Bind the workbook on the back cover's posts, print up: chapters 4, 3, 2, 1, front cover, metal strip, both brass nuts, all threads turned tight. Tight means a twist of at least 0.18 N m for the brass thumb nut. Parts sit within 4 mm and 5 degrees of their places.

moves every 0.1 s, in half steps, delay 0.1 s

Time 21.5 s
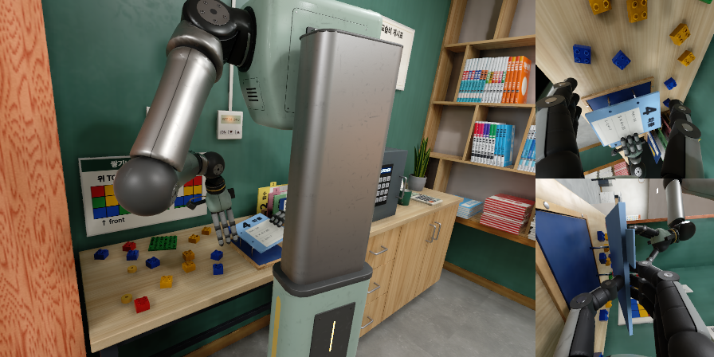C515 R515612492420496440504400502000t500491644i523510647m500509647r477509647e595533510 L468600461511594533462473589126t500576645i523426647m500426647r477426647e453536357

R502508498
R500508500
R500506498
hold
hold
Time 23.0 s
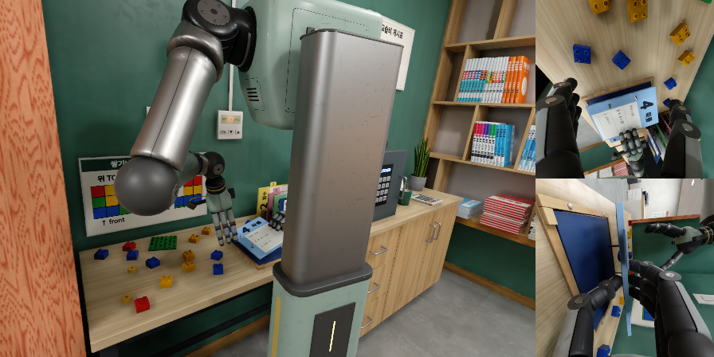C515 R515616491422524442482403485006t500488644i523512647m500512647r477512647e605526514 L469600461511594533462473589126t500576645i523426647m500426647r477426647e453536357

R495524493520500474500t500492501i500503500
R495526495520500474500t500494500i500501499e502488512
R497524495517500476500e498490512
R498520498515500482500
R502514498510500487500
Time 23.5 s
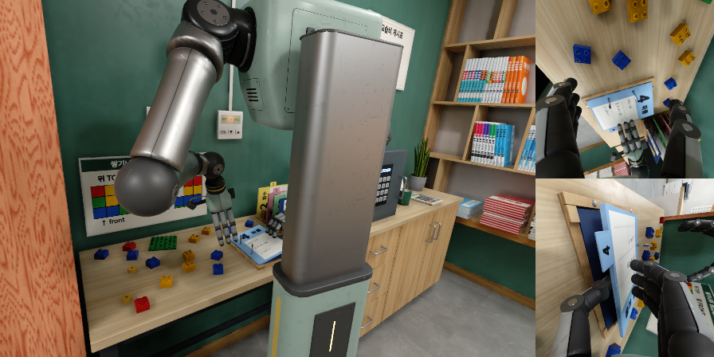C515 R514623490432551448459414469022t500477645i523517647m500517647r477517647e608522516 L469600461511594533462473589126t500576645i523426647m500426647r477426647e453537357

R506508503507500493500t500502500
R511504506
R515502510500500498500t500500501
R517500510500500498500
R517500510t500499501
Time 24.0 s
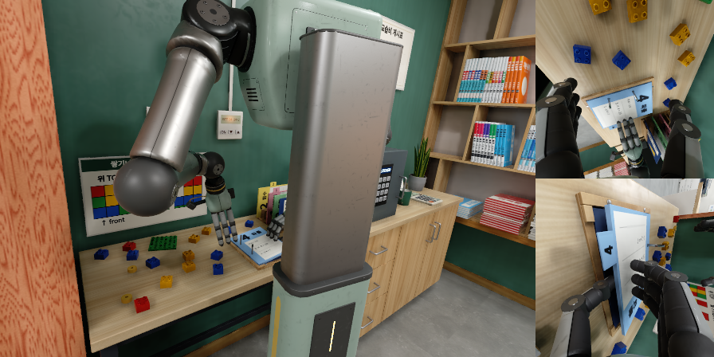C515 R516625492435558451454419464019t500481644i523517646m500517647r477517647e608521517 L468600461511594533462473589126t500576645i523426647m500426647r477426647e453537357

R517498510
R515492510
R511472508502498500500t500501500
R505448509504492501500
R505422521512482498500
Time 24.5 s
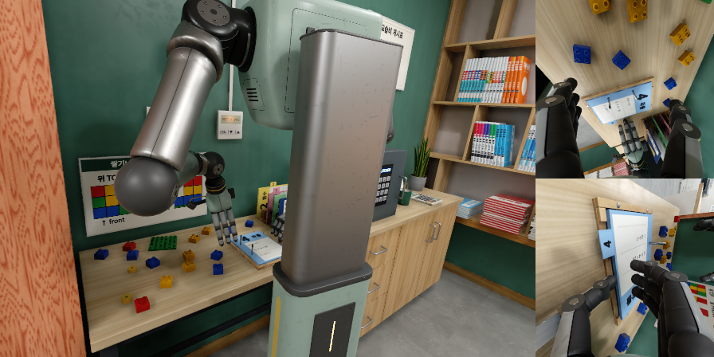C515 R520623495436559451454419463020t500480645i523517646m500517647r477517647e611518518 L469600461511594533462473589126t500576645i523426647m500426647r477426647e453537357

R506402533521472497500t500501500
R508396542525466497500
R510396546525462495500e501428540
R510410548527460496500e488434541
R510428548529458496500
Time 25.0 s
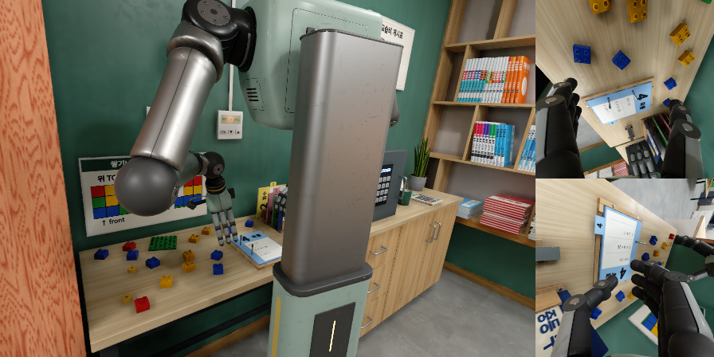C515 R522598505451570449464430438019t500481645i523517646m500517647r477517647e616500526 L469600461511594533462473589126t500576645i523426647m500426647r477426647e453537357

R509446550529456496500
R511464550529456494500
R511476550531458494500
R511478550531458494500
R512478548529458496500
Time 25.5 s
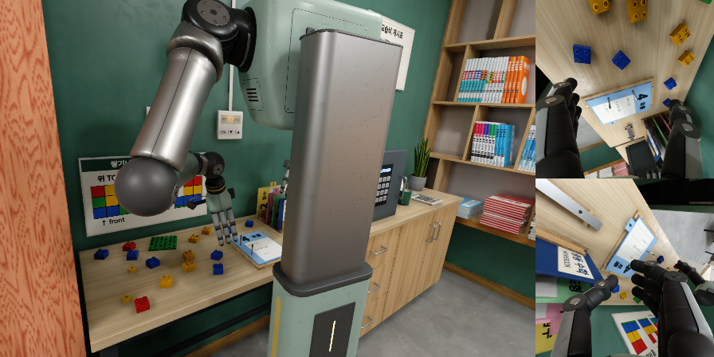C515 R526585519473586456492452412018t500481645i523517646m500517647r477517647e609489535 L468600461511594533462473589126t500576645i523426647m500426647r477426647e453537357

R511480550529458496500
R512482548531458494500
R512484548531458494500
R512490548531458494500
R514500548531458496500e478478511
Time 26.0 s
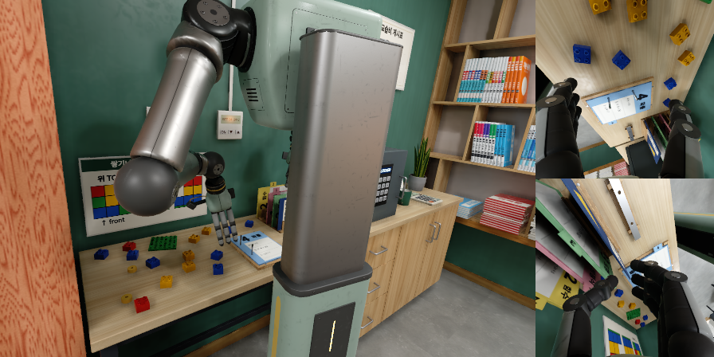C515 R530581534491596475528478407018t500481645i523517646m500517647r477517647e602482540 L469599461511594533462473589126t500576645i523426647m500426647r477426647e453537357

R514514546531458496500
R514528544529462496500
R510544530521474497500
R504554513510488497500
R501548504504496499500
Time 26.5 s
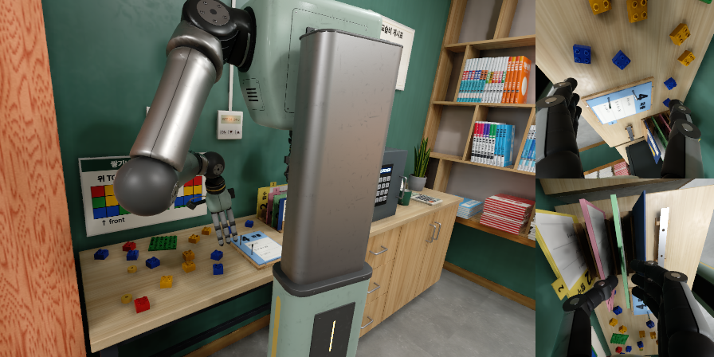C515 R533587546500600498559499419018t500481645i523517646m500517647r477517647e598480541 L469599461511594533462473589126t500576645i523426647m500426647r477426647e453536357

R500536498
R501524496
R500516498
R500506498
hold
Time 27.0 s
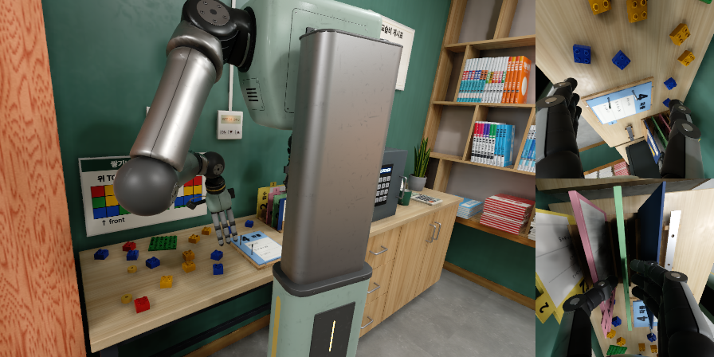C515 R533596547501600500560500420018t500481645i523517646m500517647r477517647e595485541 L468599461511594533462473589126t500576645i523426647m500426647r477426647e453536357

hold
Rt500504500i500497500m500495499r500495499
Rt500505500i500496500m500494499r500494499
Rt500505500i500496500m500494500r500494500
Rt500505500i500496500m500495500r500495500
Rt500505500i500496500m500495500r500495500
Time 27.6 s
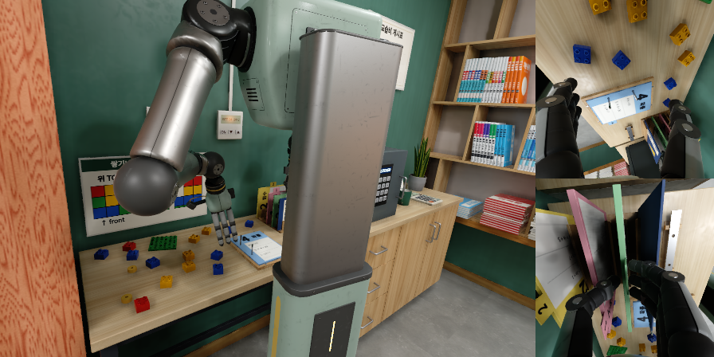C515 R533597547501600500560500420010t500485645i523514646m500512647r477512646e596485541 L468599461511594533462473589126t500576645i523426647m500426647r477426647e453536357

Rt500505500i500496500m500494500r500495500
Rt500500499i500495500m500499500r500499500
Rt500500499i500495500
Rt500502499i500501500m500498499r500498499
Rt500514494i500496498m500492497r500492497
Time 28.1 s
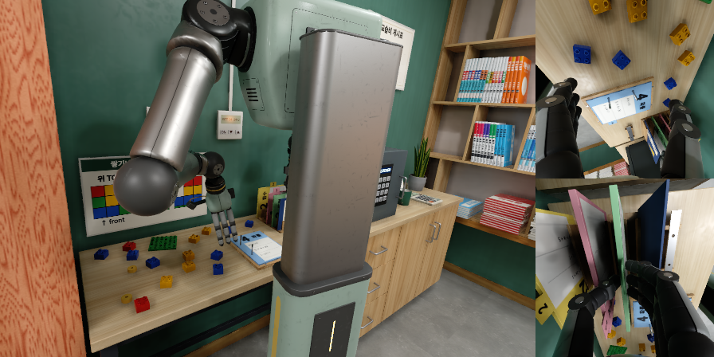C515 R533596547501600500560500420005t500486645i523509647m500509647r477509647e596485541 L468599461511594533462473589126t500576645i523426647m500426647r477426647e453536357

Rt500525487i500490495m500486494r500487494
Rt500532480i500484492m500482491r500482491
R500490498t500530481m500482491
R498474498t500529482
R498452498
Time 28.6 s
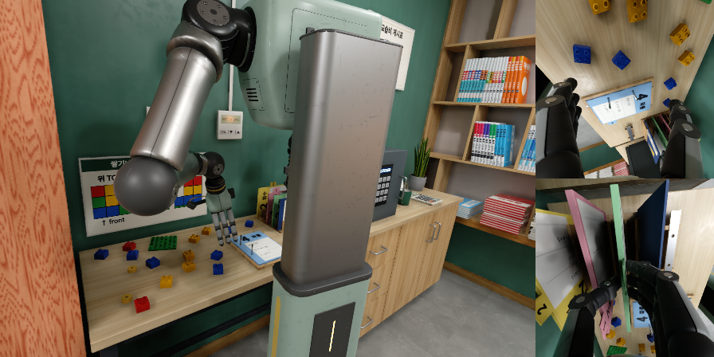C515 R534596547501600500560499420001t500490644i523508646m500508647r477508647e596485541 L469599461511594533462473589126t500576645i523426647m500426647r477426647e453537357

R500430498
R500408498
R498388498e518440502
R499376496e509412505
R499374496498500500500e506392501
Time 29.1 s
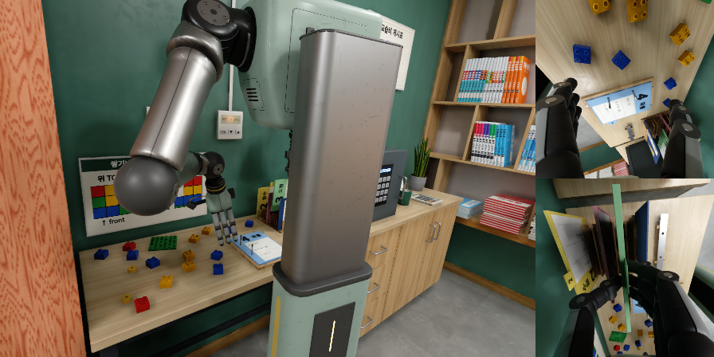C515 R533576547500600500560500420001t500490644i523508646m500508647r477508647e600475541 L469599461511594533462473589126t500576645i523426647m500426647r477426647e453536357

R497384490490506501500e503388494
R491396477477516503500e501412490
R486430466465522505500e505460493
R486472458457528506500
R484502455453532506500
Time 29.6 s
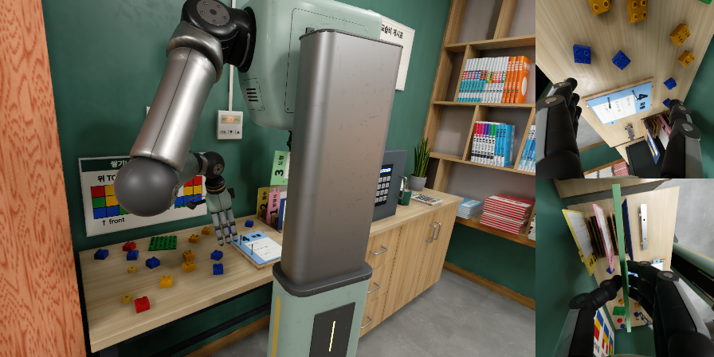C515 R532548542497599486552490415000t500490644i523508646m500508647r477508647e602452540 L468599461511594533462473589126t500576645i523426647m500426647r477426647e453537357

R482514455451532507500
R484524455453530508500
R484536453453530508500
R484544453455532508500
R484550451455532508500
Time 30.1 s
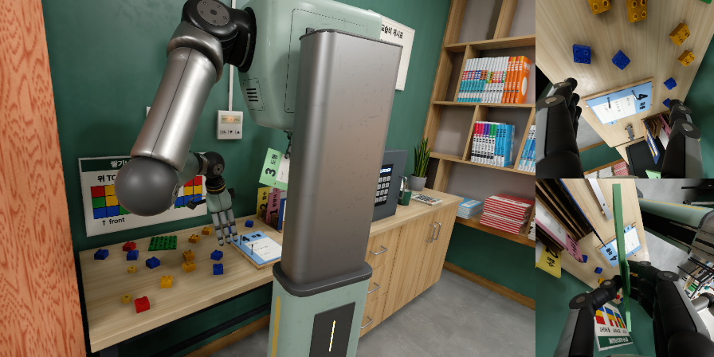C515 R527553529481583447529453416000t500490644i523508646m500508647r477508647e604463540 L469599461511594533462473589126t500576645i523426647m500426647r477426647e453537357

R486554452453532508500t500528483i500484492m500481490r500482491
R486554452453532508500
R486556452455532508500
R484554451455530508500
R485554449455532508500
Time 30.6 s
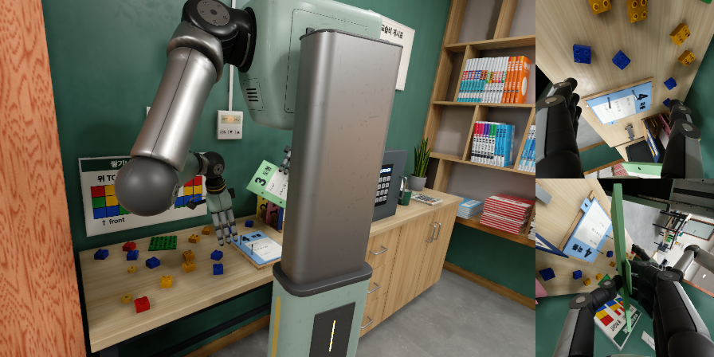C515 R522567516457552426510422439000t500490644i523508646m500508647r477508647e608482537 L469599461511594533462473589126t500576645i523426647m500426647r477426647e453537357

R485556449455532508500
R487558450455532508500
R485564446453532508500
R485578449457530506500t500527484i500483492
R486598454461528505500
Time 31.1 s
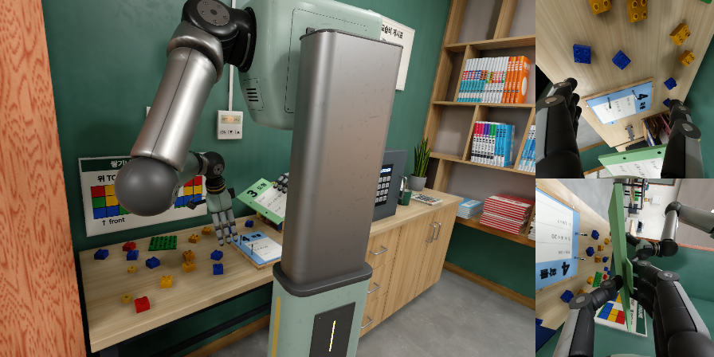C515 R517582503433515427503403477000t500490644i523508646m500508647r477508647e610506527 L469599461511594533462473589126t500576645i523426647m500426647r477426647e453537357

R489604462469522504500
R492596473479516503500
R492572485490510503500
R496552487494506501500
R497530492496504501500
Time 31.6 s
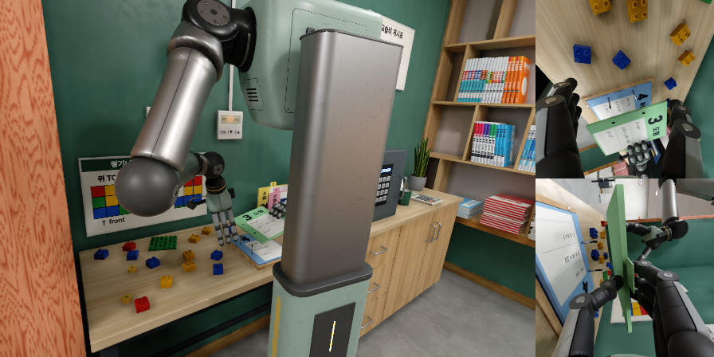C515 R514606495421495439505400501000t500490644i523509646m500508647r477508647e598530513 L469600461511594533462473589126t500576645i523426647m500426647r477426647e453537357

hold
R500500498500500500500
Rt500526486i500482491m500480490r500481491
hold
R498496498
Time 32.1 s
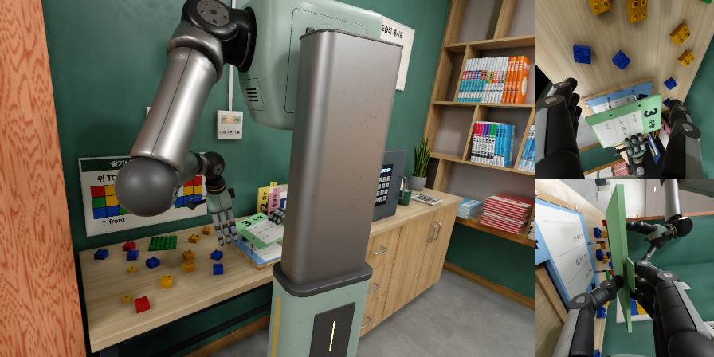C515 R514611494420494440505400503000t500490644i523509646m500508647r477508647e594533511 L469599461511594533462473589126t500576645i523426647m500426647r477426647e453537357

R496494497502500498500
R496498497
R498508498502498498500
R499510496
R500508498
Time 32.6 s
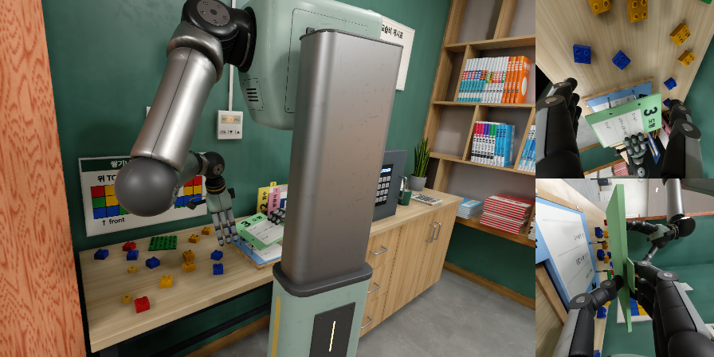C515 R513611494420496440504400502000t500490644i523509646m500508647r477508647e594533511 L469600461511594533462473589126t500576645i523426647m500426647r477426647e453537357

R500506498
R500506498
R500506498
R502506498
R502506498
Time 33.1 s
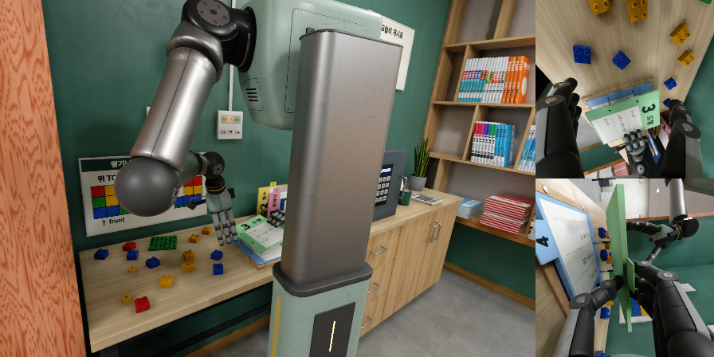C515 R513614494421496439503400502000t500490644i523509646m500508647r477508647e591534511 L469600461511594533462473589126t500576645i523426647m500426647r477426647e453537357

R500502498
hold
hold
R500498500505500495500t500514494i500490495m500489495r500490495
R500496498510500487500t500501500i500499500m500499500r500499500
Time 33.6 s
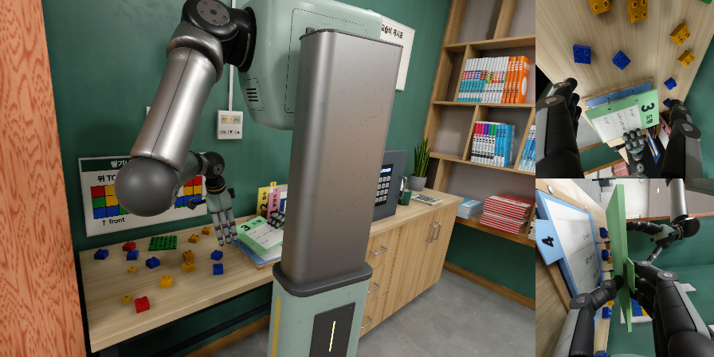C515 R513614494421496439503400502000t500490644i523509646m500508647r477508647e590535510 L468600461511594533462473589126t500576645i523426647m500426647r477426647e453537357

R499494496515500482500t500499500i500501500m500501500r500501500
R497496495517500478500
R496500497517500476500t500500499i500501499m500501499r500501499
R497504495520500474500t500500499
R495510493520500472500t500496500i500505500m500505500r500505500
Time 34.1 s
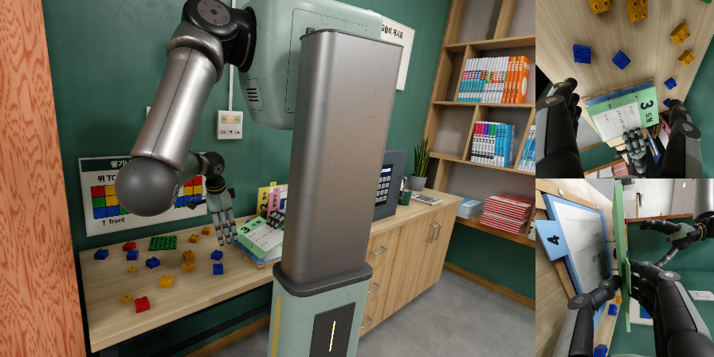C515 R513615494422518440486402488005t500487644i523511647m500510647r477510647e602527514 L469599461511594533462473589126t500576645i523426647m500426647r477426647e453537357

R493514493520500474500t500492500i500506500m500507500r500508500
R495518493520500474500t500491500r500506500
R497522495520500474500t500493500
R497522495517500478500t500495500
R498518498515500482500
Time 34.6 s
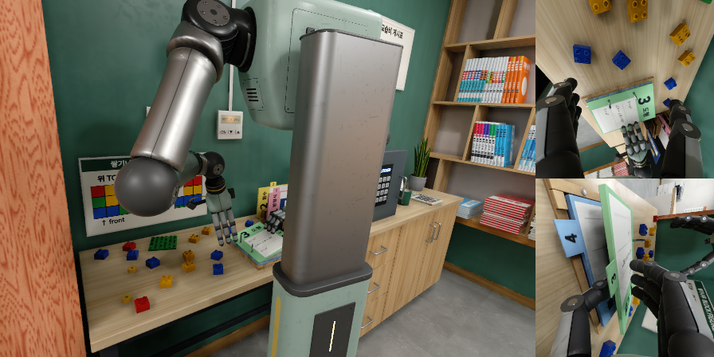C515 R512620493430548447462412471021t500478645i523516646m500517647r477516647e607522516 L469600461511594533462473589126t500576645i523426647m500426647r477426647e453537357

R502512498510500487500t500499500
R506506503505500493500t500501500
R511504506503500496500t500500501
R517502510
R519500511
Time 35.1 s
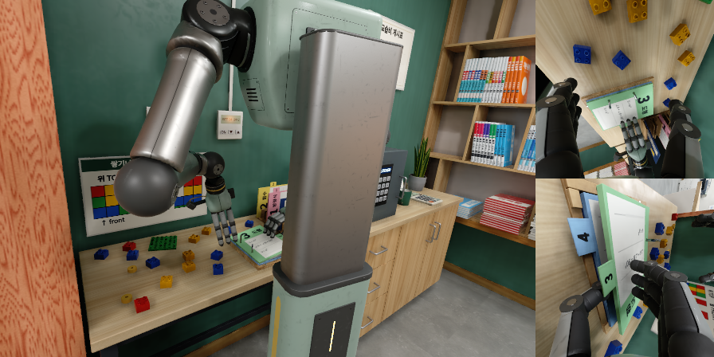C515 R512623493436559451454419464020t500480644i523517646m500517647r477517647e607521517 L468600461511594533462473589126t500576645i523426647m500426647r477426647e453537357

R516500512t500498502
R515498510
R515492510
R509470507
R503444508504496499500t500501500
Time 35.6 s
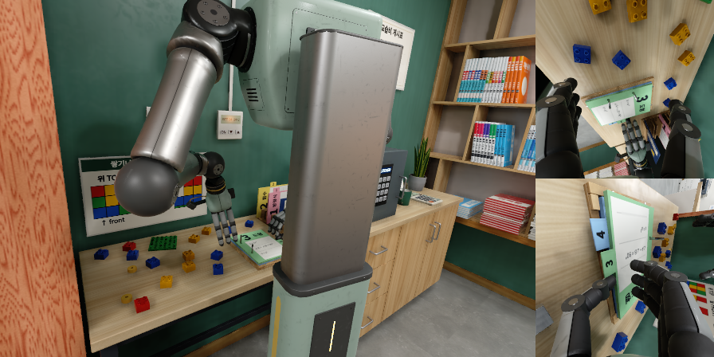C515 R517623497436559451454419464021t500478646i523517646m500517647r477517647e609520517 L469600461511594533462473589126t500576645i523426647m500426647r477426647e453537357

R498414516508490499500t500503499
R496390528512484498500e524432533
R497384538514478498500e513428538
R496386546516472498500e503432537
R496408558523466497500e480444542
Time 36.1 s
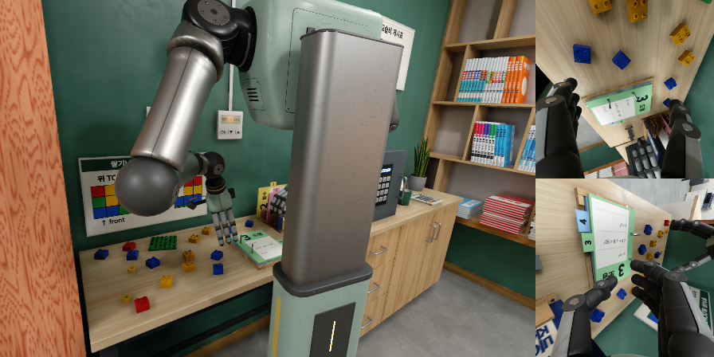C515 R517599504442564450457424452019t500480645i523517646m500517647r477517647e616505524 L469599461511594533462473589126t500576645i523426647m500426647r477426647e453537357

R494432572529458496500
R491456578531454494500
R493470580533454494500
R493476580533452494500
R493478580533452494500
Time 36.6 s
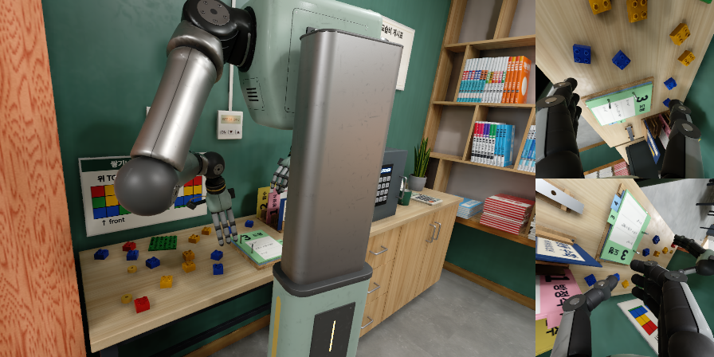C515 R517583523464579451479442421019t500481645i523517646m500517647r477517647e606492535 L469600461511594533462473589126t500576645i523426647m500426647r477426647e453536357

R495484578533454494500
R495488578535454495500
R496494576535454495500
R496498576533454494500
R498502576533454494500e444468515
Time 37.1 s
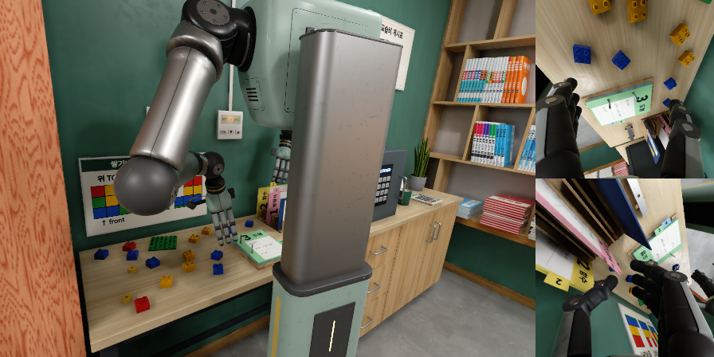C515 R516580545486594468516470406019t500481645i523517646m500517647r477517647e589483543 L468599461511594533462473589126t500576645i523426647m500426647r477426647e453536357

R496504576535456495500
R496512576535456495500
R498526572531458494500
R501544551523470497500
R501554524514484500500
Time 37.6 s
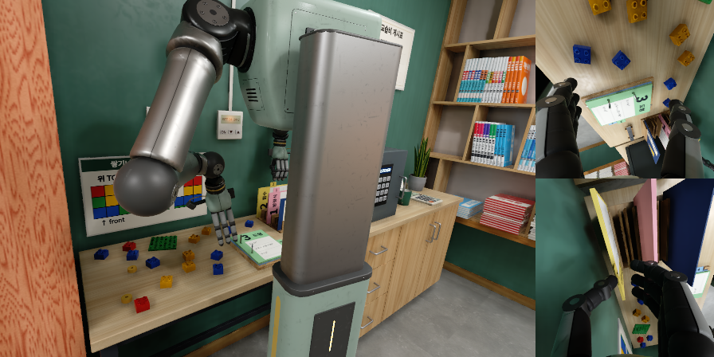C515 R515583567500600494554495416019t500481645i523517646m500517647r477517647e576477546 L468599461511594533462473589126t500576645i523426647m500426647r477426647e453537357

R501552506
R500540500
R500526498
R501516496
R501506496
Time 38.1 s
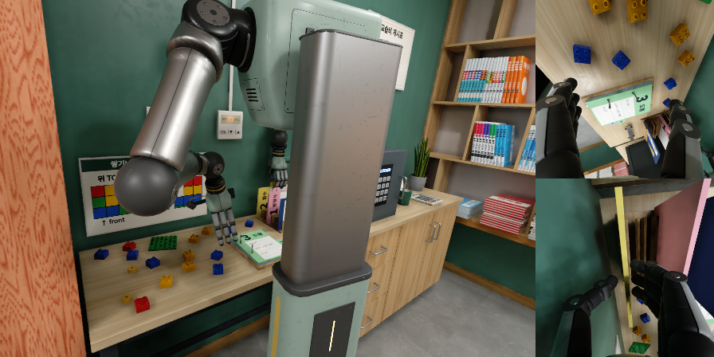C515 R515596571500600500560500420019t500481645i523517646m500517647r477517647e572483545 L468599461511594533462473589126t500576645i523426647m500426647r477426647e453537357

hold
R502500498
hold
Rt500502500i500499500m500498500r500498500
Rt500505500i500496500m500494500r500495500
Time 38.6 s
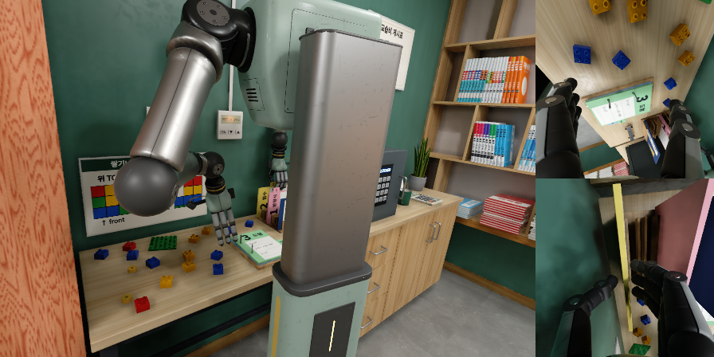C515 R515597571500600500560500420019t500481645i523517646m500517647r477517647e572484545 L468599461511594533462473589126t500576645i523426647m500426647r477426647e453537357

Rt500505500r500495500
Rt500505500i500496500m500494500r500495500
Rt500505500i500495500m500494500r500494500
Rt500505500m500494500r500494500
Rt500505500i500495500m500494500r500494500
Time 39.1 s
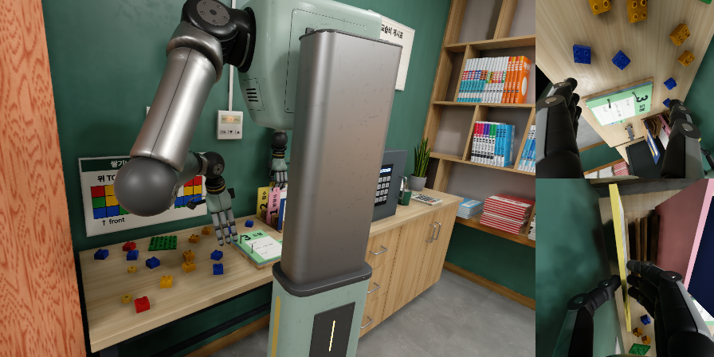C515 R515597571500600500560500420005t500487645i523511646m500510647r477510647e572484545 L468599461511594533462473589126t500576645i523426647m500426647r477426647e453537357

R500498498t500500499i500495500m500499499r500499499
Rt500500499i500495500r500500499
Rt500509497i500498499m500494498r500494498
Rt500521490i500493496m500488495r500488495
Rt500531483i500487493m500482493r500483493
R500496498t500532480i500484492m500481491r500481491
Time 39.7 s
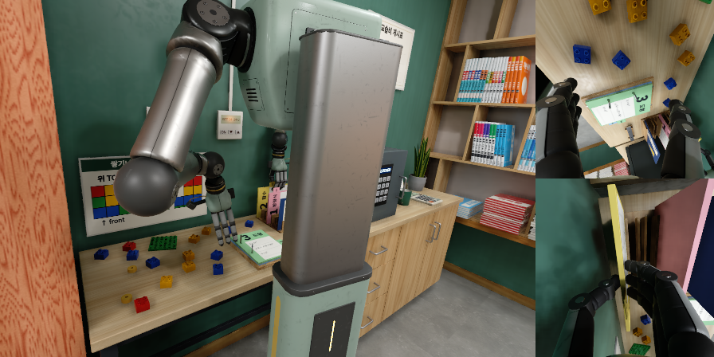C515 R515597571500600500560500420002t500488645i523508647m500508647r477508647e572484545 L468599461511594533462473589126t500576645i523426647m500426647r477426647e453537357

R500482498
R500464498
R500442498
R500424498
R500402498
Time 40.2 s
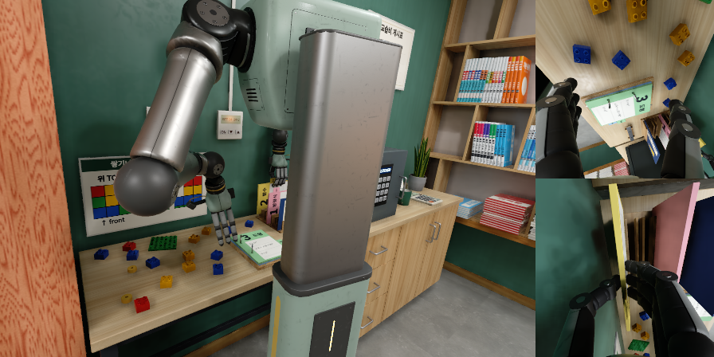C515 R515590571500600500560500420001t500489645i523507646m500507647r477508647e574480545 L468599461511594533462473589126t500576645i523426647m500426647r477426647e453537357

R500386498e515432506
R500378498e510414501
R499378494496502499500e500406498
R500380482488508500500e505408493
R501394466479514503500e501426490
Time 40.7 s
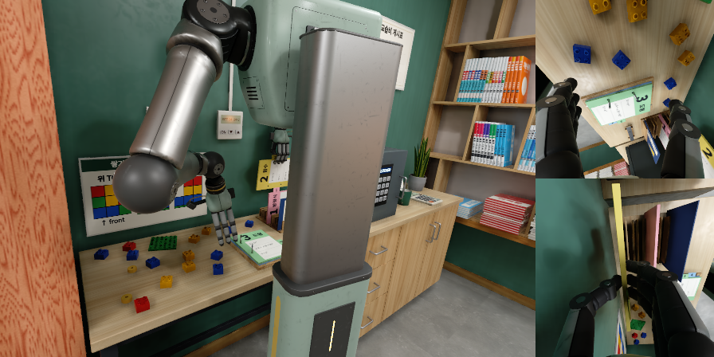C515 R515560571500600500559500420000t500489645i523508646m500508647r477507647e579460546 L469599461511594533462473589126t500576645i523426647m500426647r477426647e453536357

R499420451467522506500e505444491
R500452439457528506500t500529482i500483491e507476495
R501476436453530506500e512504500
R499490433453530506500e518514500
R499504433455530508500e524530501
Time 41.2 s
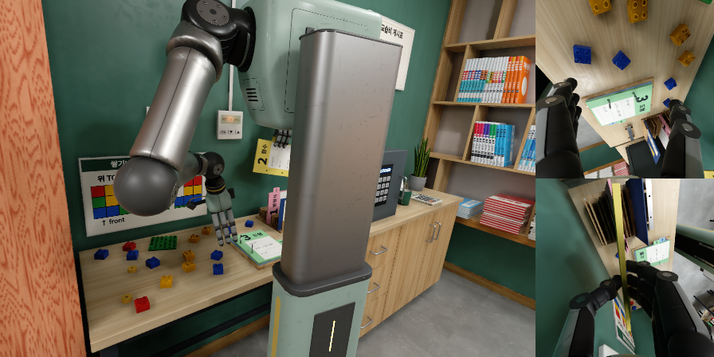C515 R515542557492595470542476413000t500489644i523508646m500508647r477508647e582449544 L468599461511594533462473589126t500576645i523426647m500426647r477426647e453536357

R501516432455530508500e532548500
R503528432455530508500
R503540432453532508500
R501550434455532506500
R501558432455530506500
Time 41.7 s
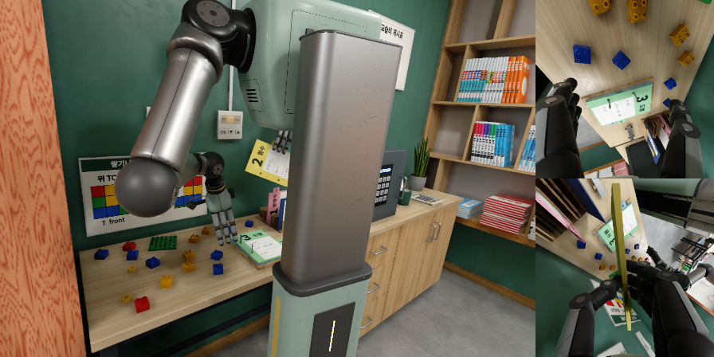C515 R514547538473574438520442421000t500490644i523508646m500508647r477508647e593462544 L468599461511594533462473589126t500576645i523426647m500426647r477426647e453537357

R501562432455530508500
R501564430455532508500
R501566430456532508500
R504570428455530508500
R504570428455532508500
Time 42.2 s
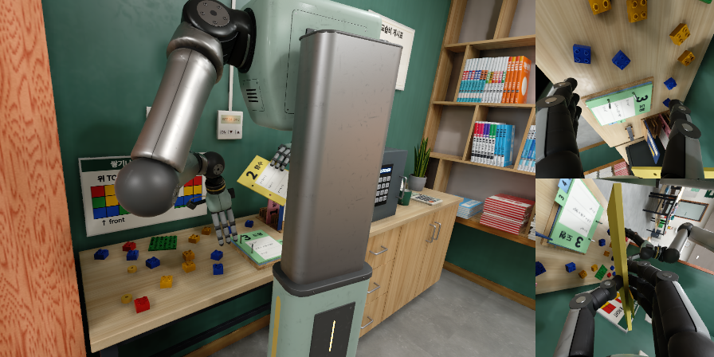C515 R514563520450542424505414449000t500490644i523508646m500508648r477508647e605486538 L469599461511594533462473589126t500576645i523426647m500426647r477426647e453537357

R502572428455532508500t500528484m500480490r500480490
R501582430457530506500
R499592431459528507500
R500604443467524506500
R500610458477520505500
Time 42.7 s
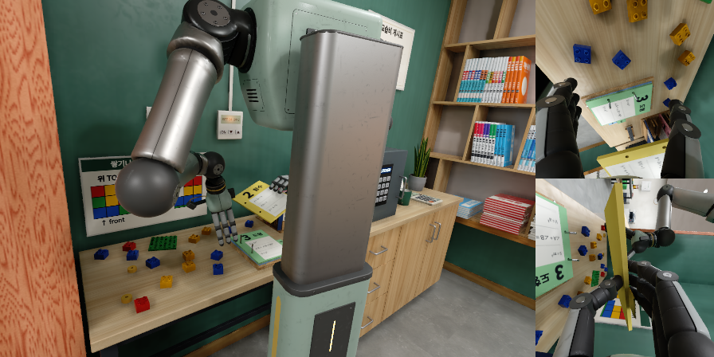C515 R513584501428507431502401488000t500490644i523508647m500508648r477508648e610512523 L469599461511594533462473589126t500576645i523426647m500426647r477426647e453537357

R498600471486514502500
R499582480490508501500
R500560488
R499540492498502500500
R501520494
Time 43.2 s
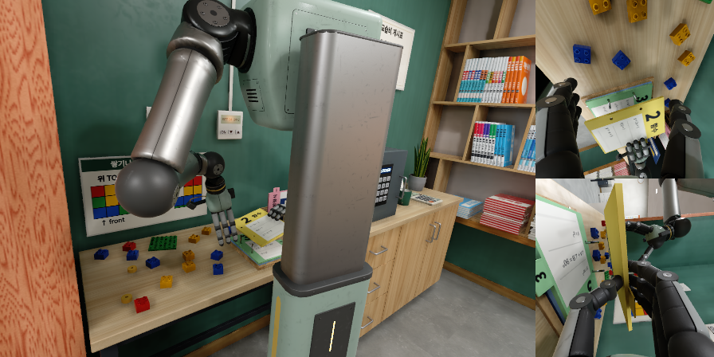C515 R513608495421496439504400502000t500490644i523508647m500508648r477508648e597531513 L468600461511594533462473589126t500576645i523426647m500426647r477426647e453537357

R501506496i500482490m500479489
hold
hold
R500500498500504502500
R502504498
